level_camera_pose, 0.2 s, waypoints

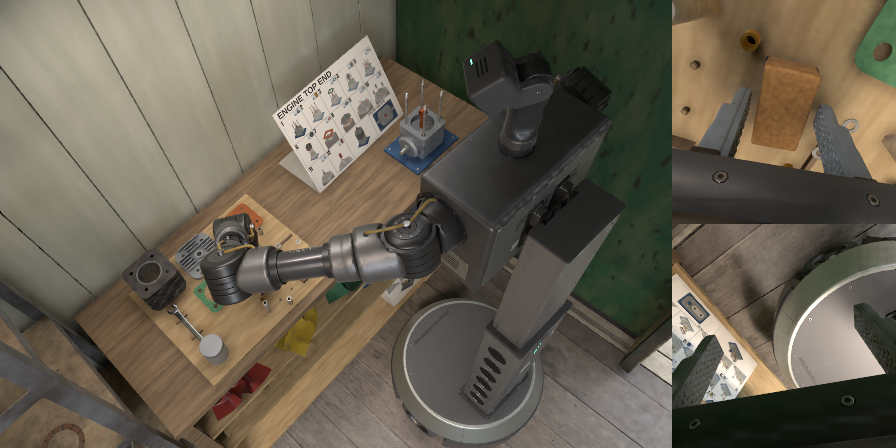R 465 1794 944, 0 100 0, 46 0 -89, 110. L -349 1448 702, 0 100 0, -84 0 54, 53. Base. Camera 2332, -8 85 52, 100 9 0
R616948486500600500546500411110 L413862426500600500416500554053 B500500500

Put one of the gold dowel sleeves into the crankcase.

L413856425498600503425497566053
